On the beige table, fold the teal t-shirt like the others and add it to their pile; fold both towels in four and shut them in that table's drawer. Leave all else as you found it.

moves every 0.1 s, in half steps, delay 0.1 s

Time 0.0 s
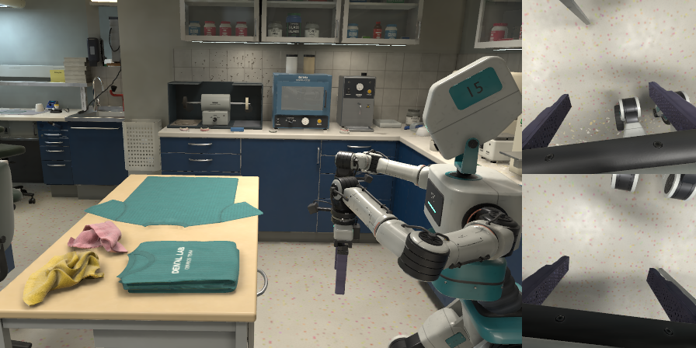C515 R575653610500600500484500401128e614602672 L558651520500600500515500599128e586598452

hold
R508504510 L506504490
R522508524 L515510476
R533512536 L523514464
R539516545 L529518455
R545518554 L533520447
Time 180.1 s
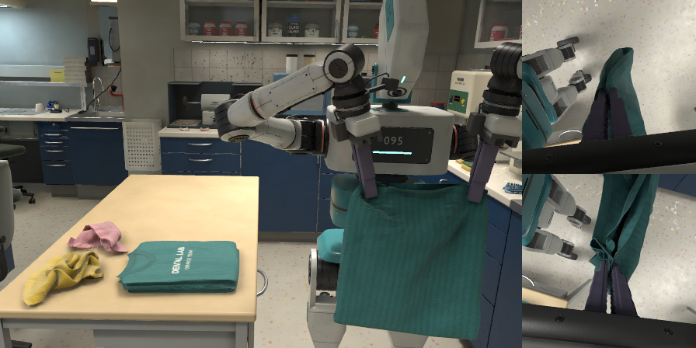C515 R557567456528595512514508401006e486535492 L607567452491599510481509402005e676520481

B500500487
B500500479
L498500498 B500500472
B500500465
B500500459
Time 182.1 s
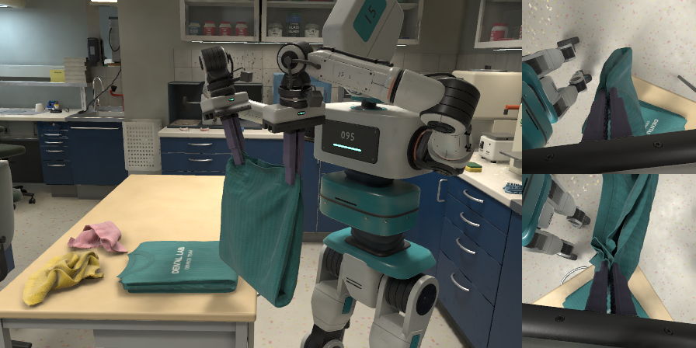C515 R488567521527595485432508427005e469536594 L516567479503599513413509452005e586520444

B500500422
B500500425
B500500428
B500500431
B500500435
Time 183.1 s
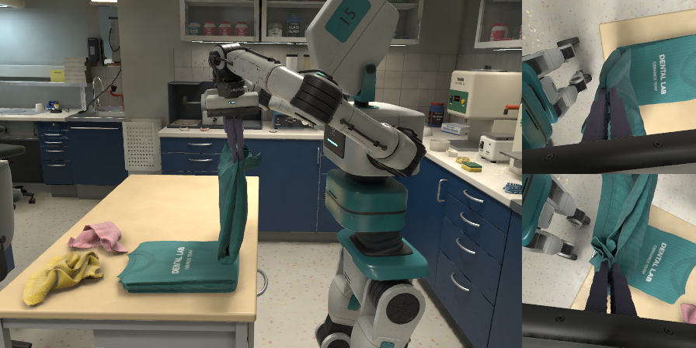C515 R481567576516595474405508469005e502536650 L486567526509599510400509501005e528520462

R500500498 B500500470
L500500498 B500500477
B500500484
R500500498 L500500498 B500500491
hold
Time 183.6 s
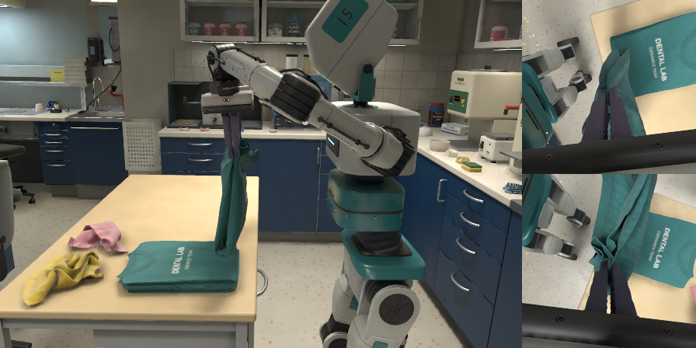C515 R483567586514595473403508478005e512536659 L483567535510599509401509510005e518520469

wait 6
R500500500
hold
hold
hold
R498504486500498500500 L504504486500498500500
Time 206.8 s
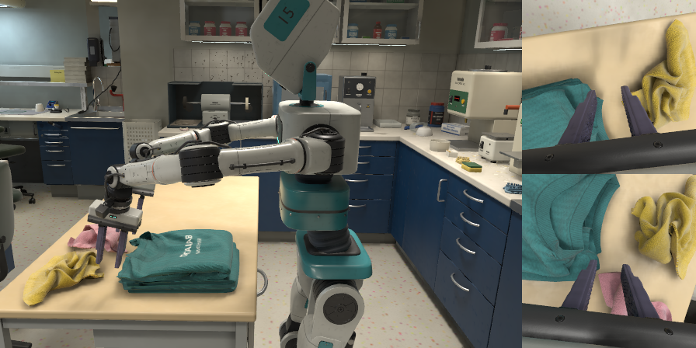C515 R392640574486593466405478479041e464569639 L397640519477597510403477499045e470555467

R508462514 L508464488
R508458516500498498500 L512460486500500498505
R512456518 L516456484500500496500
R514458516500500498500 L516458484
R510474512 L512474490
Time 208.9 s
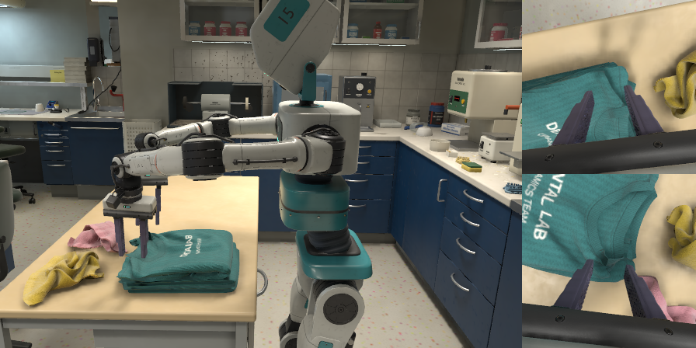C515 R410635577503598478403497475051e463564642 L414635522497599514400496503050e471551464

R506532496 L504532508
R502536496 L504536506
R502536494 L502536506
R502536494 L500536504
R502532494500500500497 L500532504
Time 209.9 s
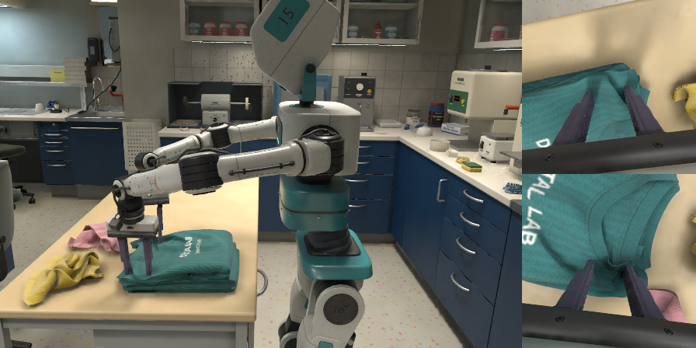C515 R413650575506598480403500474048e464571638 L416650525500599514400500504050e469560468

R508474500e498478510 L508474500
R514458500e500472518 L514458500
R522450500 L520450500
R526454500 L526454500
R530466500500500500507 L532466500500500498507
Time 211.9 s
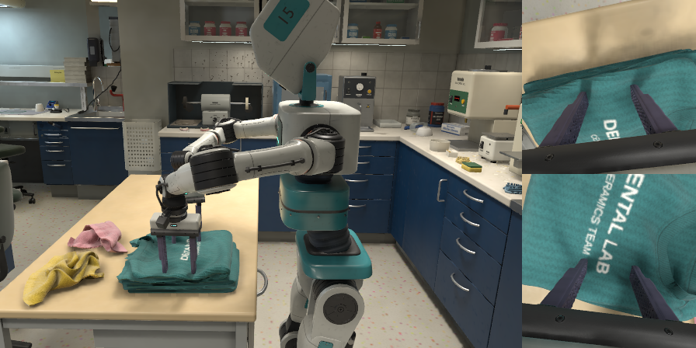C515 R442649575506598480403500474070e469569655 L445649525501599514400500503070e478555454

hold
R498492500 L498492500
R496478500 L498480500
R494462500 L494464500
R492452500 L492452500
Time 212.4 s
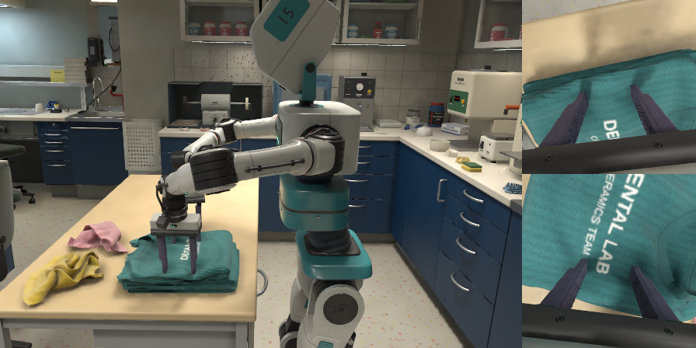C515 R441648575506598480403500474070e469569655 L445648525501599514400500503070e478555454

R490448500 L490446500
R490450500500500500497 L490448500500500500497
R486456504 L486456496
R482462510500500500495 L482462490500500500495e504478498
R474464516 L476464484
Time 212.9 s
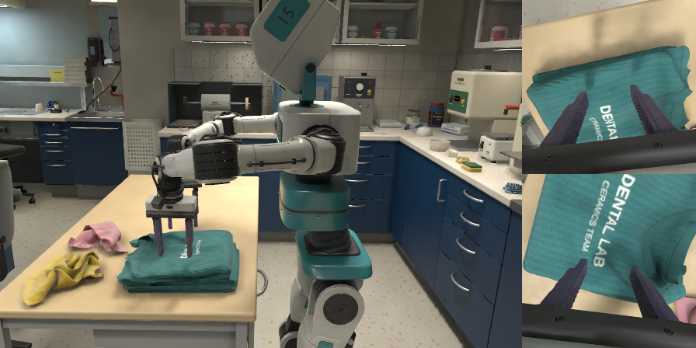C515 R439634575505598480403500474069e469563656 L442634525501599514400500503067e479549453

R468464522 L472464478
R464466530 L468466472
R460468534500500500495 L464468466500500500495
R456470537 L459470459
R456472537 L461472460
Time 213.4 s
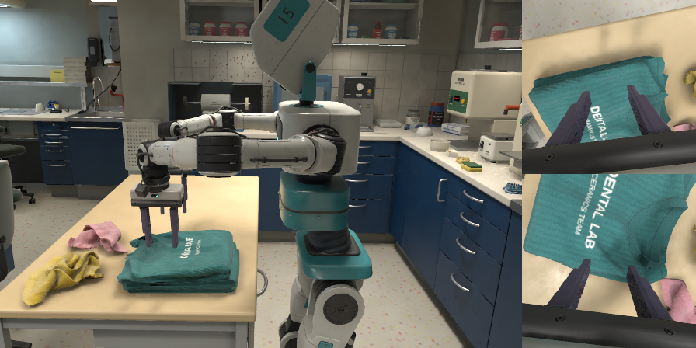C515 R430625582505598480403500474060e469559657 L434625518501599514400500504060e481546451

R472482524 L474482476
hold
hold
hold
R474496510504504506500e496486496
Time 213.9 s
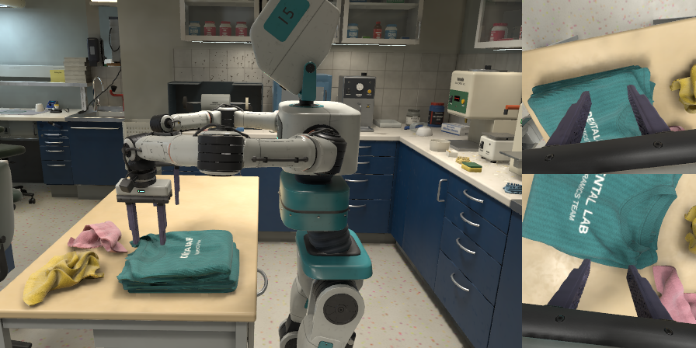C515 R423621587506598480403500474060e469557657 L428621513501599514400500503060e481545450

R446492521506508512497
R436490525506510514500
R438492525506512514500
R438490525506512516500
R438490525506510516495
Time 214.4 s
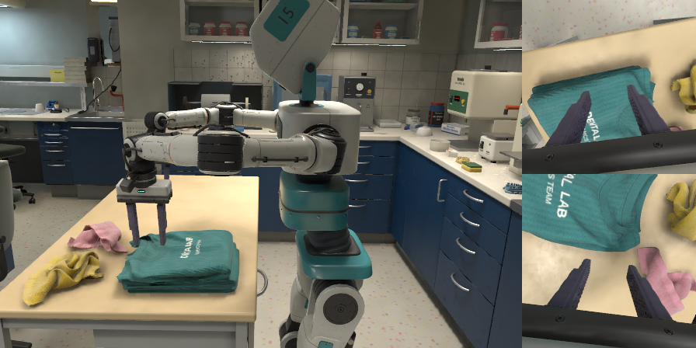C515 R411619592495599484402492481059e468554655 L428621513500599514400500503060e481545451

R436490525506510514500
R436490523506510514500
R438490523508510516500
R438490525508510516500
R438490525506510514500
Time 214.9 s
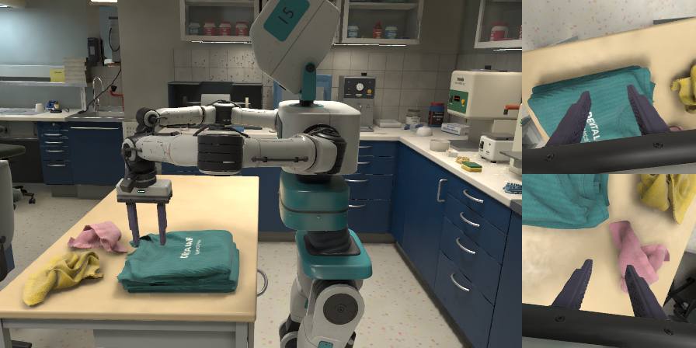C515 R393616599480598491403479490054e466552651 L428621513500599514400500503060e481545451

R438490525506512514496
R438490523506512516500
R442490523506510514500
R464494514
R488498504502502504500
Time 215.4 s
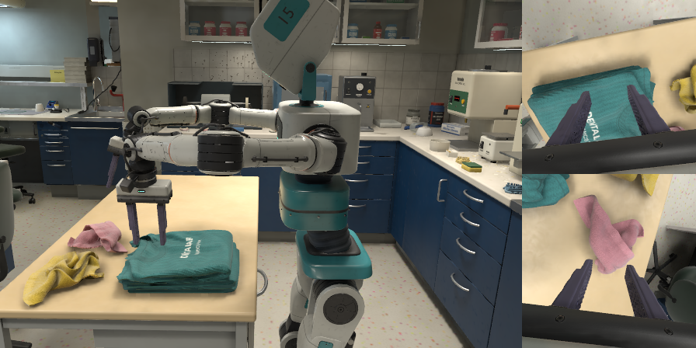C515 R376614606467595499405467498053e464551644 L428621513500599514400500503060e481545451

hold
hold
hold
hold
R504506488494512498500
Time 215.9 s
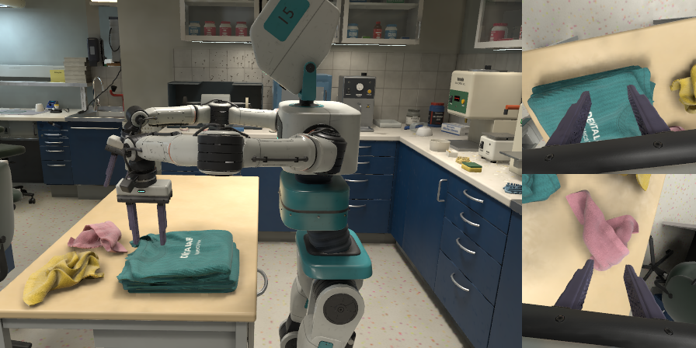C515 R375613606466594500406466499050e463551643 L428621513500599514400500503060e481545451

R506510476490522496497
R506514470488526494500
R506516470488526494500
R506518472488526496500
R506518472488526496500
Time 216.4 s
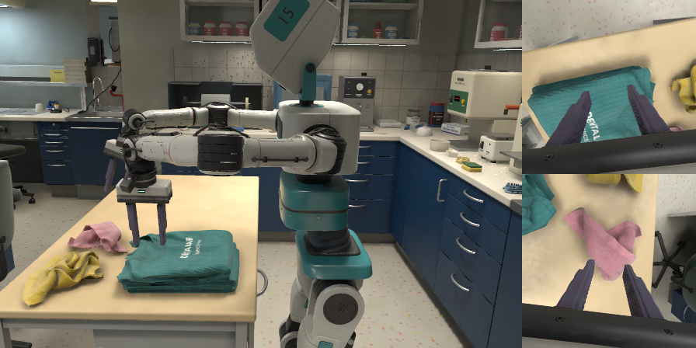C515 R376617600470595498407471521047e462553639 L428621512500599514400500503060e481545451

R506520474488528496500
R506522474488528494497
R506524476488526494500
R506526478490526496500
R506526478490526496500
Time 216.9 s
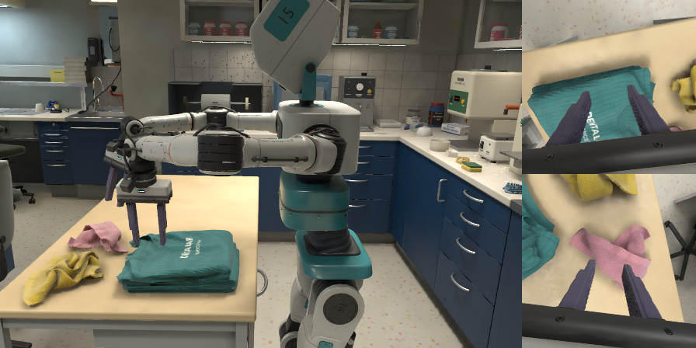C515 R378623593474596495415479548044e461556634 L428621513500599514400500503060e481545451

R506526480488526496500
R508528480488526496500
R508528480488526494496
R506528480488526494500
R506530482490526496500
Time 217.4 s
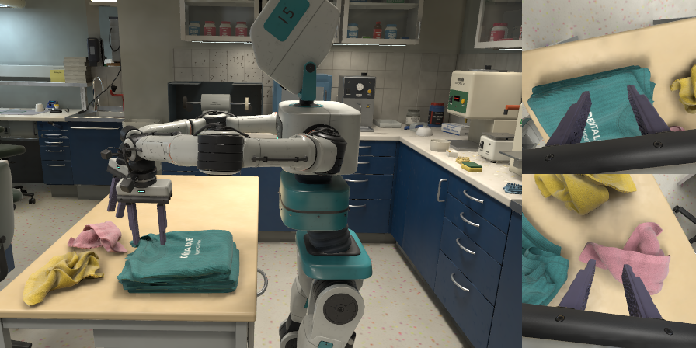C515 R380630587477597491429490570044e461560631 L428621513500599514400500503060e481545451

R506532484494522498500
R508534484498518498500
R508536484500518500500
R506540484500518500500
R508544486500516498500
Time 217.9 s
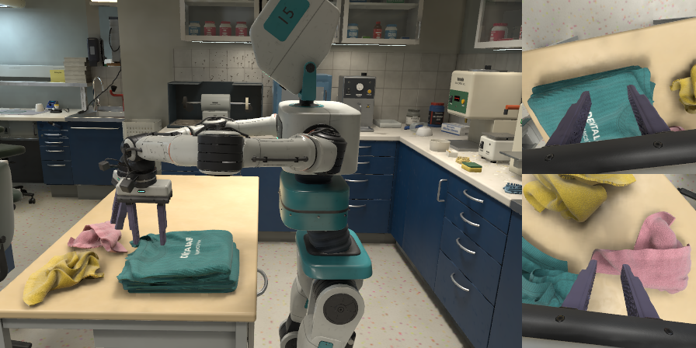C515 R382641582476597492446494584040e461566627 L428621513500599514400500503060e481545451

R508544486502516500500
R508546488502516500500
R506544490500516500500
R502526494500510500500
R502508496
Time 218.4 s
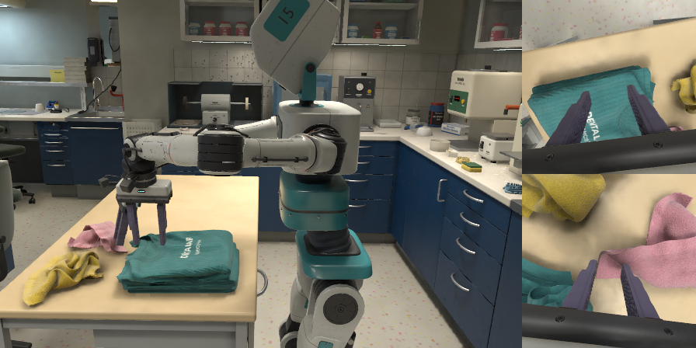C515 R384652579476597496458493590040e462570623 L428621513500599514400500503060e481545451

R500500500
hold
hold
hold
hold
R502508500
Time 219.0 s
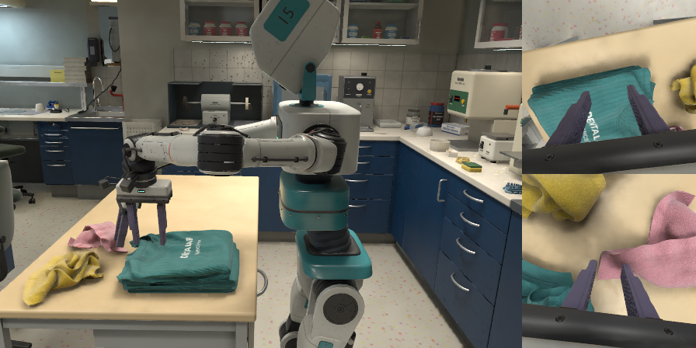C515 R384652579476597496458493590040e462571622 L428621513500599514400500503060e481545451

R504514500
R504518500
R502518500
R504520500500500498500
R504518502
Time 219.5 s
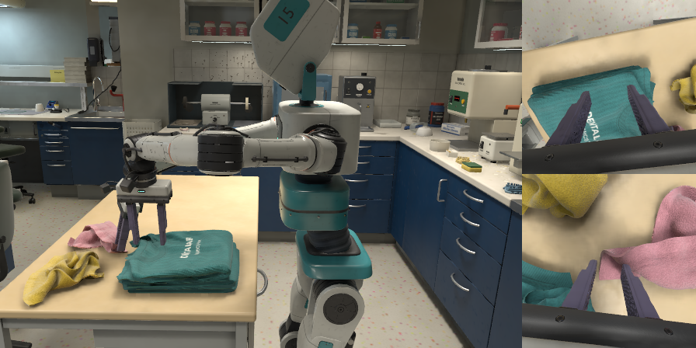C515 R385657579477597496458493590040e462573621 L428621513500599514400500503060e481545451

hold
R500502500
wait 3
R500502500
R500504500
R500506500
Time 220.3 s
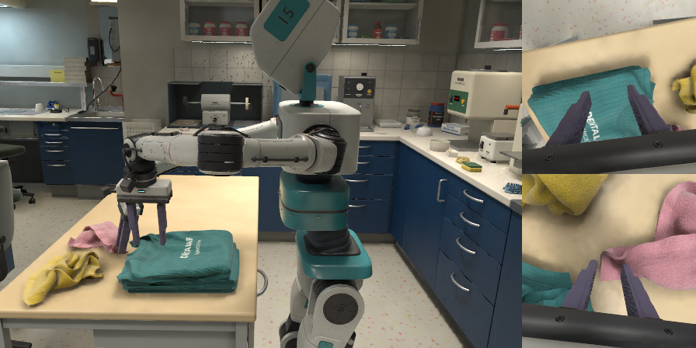C515 R385658580477597496458493590040e463574620 L428621513500599514400500503060e481545451

R500508500
hold
R500504500
hold
R500504500
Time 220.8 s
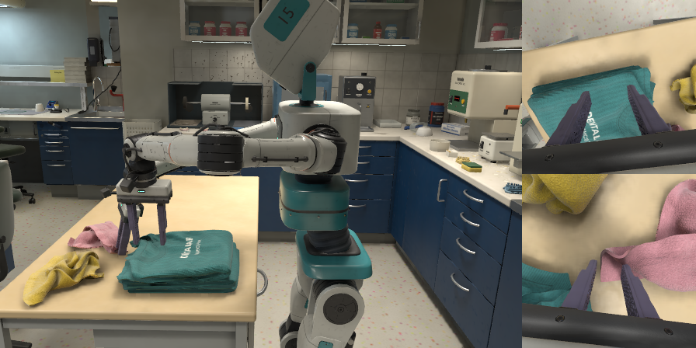C515 R385659580477597496458493590040e463575620 L428621513500599514400500503060e481545451

R500504500500500500496
hold
R500502502500500500492
hold
R498504504500500500495
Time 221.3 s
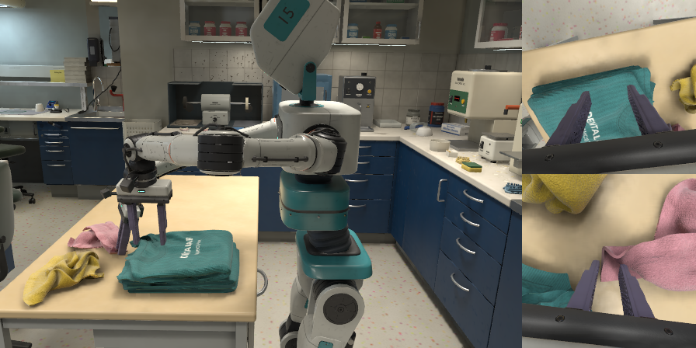C515 R385660580477597497458493590032e463575620 L428621513500599514400500503060e481545451

hold
R500506504500500500496
hold
R500506504500500498496
hold
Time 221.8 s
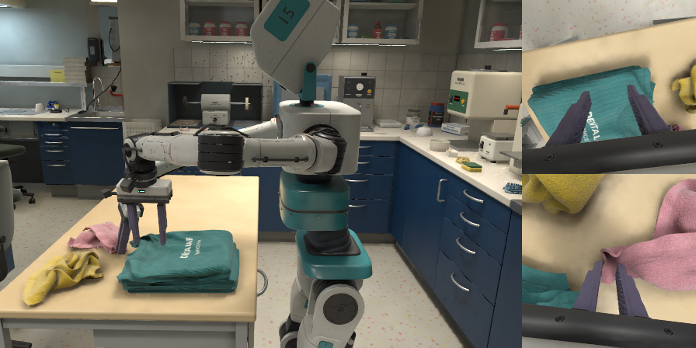C515 R385660580476597497458493590023e463575620 L429621513500599514400500503060e481545451

R500508504498500498496
hold
R498508504500500500492
R498508508500500500492
R498508508
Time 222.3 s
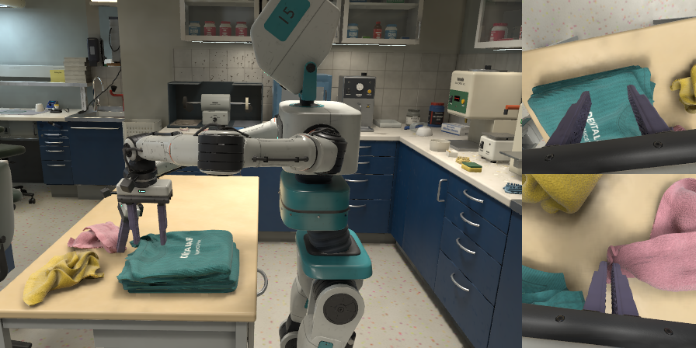C515 R384660581477597496458493590008e463575620 L429621513500599514400500503060e481545451

hold
hold
hold
hold
R498488508
R496474514498500498500
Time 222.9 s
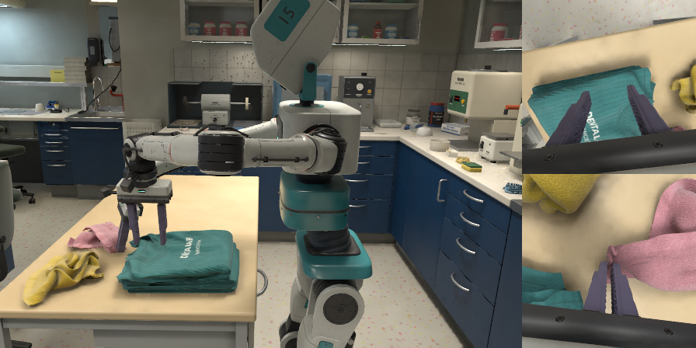C515 R384659582477597496457494590008e463575620 L429621512500599514400500503060e481545451

R494464516496500498500 L500500500
R496460514496500500500
R496458514496500500500
R496462514
R496462514498498498500
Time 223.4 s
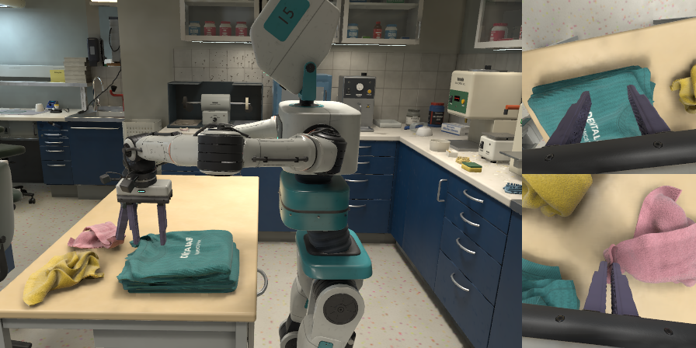C515 R383649586477597493458497591007e462571627 L428621512500599514400500503060e481545450

R496460512496498498500
R496460514496500498500
R496464512
R498480508498500500500
hold
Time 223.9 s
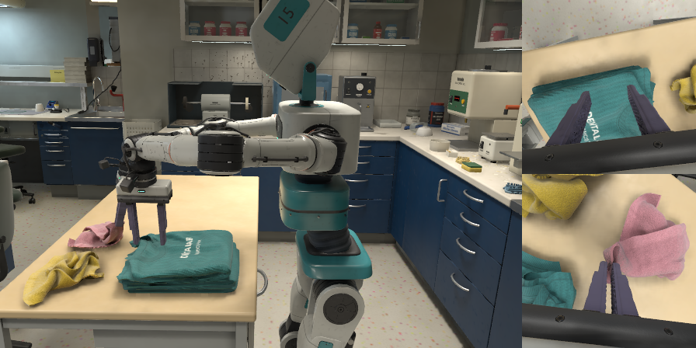C515 R382639589479597490457499590007e462566631 L428621513500599514400500503060e481545450

R500500500
hold
R500496500
R500472508500498498500
R504444516
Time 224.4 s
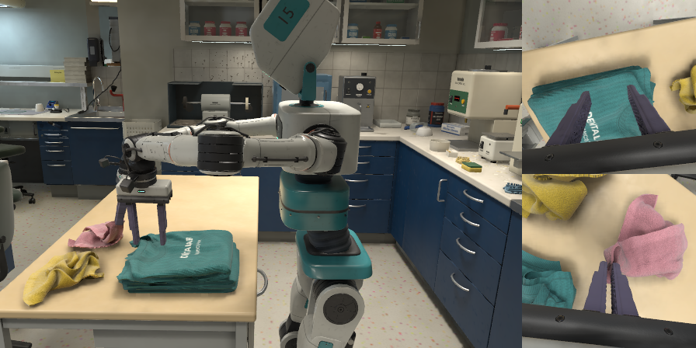C515 R382638590479597490457500590007e462565632 L428621512500599514400500503060e481545450

R506434520502500498500
R508434520502500496500
R508434520
R508434522502500496500
R510434522
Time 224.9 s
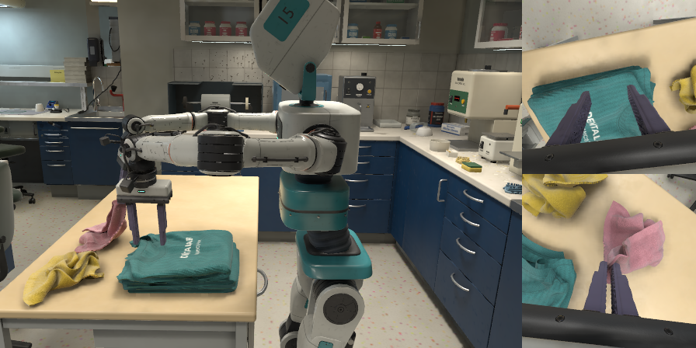C515 R383620595481598491456500590007e462557637 L428621512500599514400500503060e481545450

R510436522
R510436524502500496500
R512436524
R512436522
R512438526500498498500
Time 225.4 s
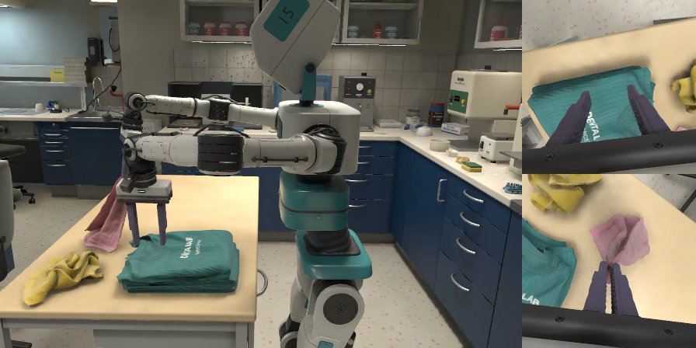C515 R387600602483598492456500590007e463546642 L428621512500599514400500503060e481545450

R514438526
R516438526
R518438526
R520438526500500502500
R522440528
